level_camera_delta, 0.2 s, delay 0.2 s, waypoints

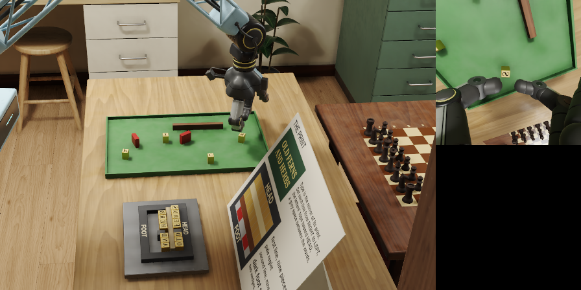R 97 964 1591, 3 100 6, 32 -6 94, 19, tips 0 -22 158, 30 123 159, 0 20 160, -30 123 158. Camera 1030, 2 55 84, 100 -3 0

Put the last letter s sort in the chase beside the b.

R500502499501501499501t500500500i500502498m500500500r500502499
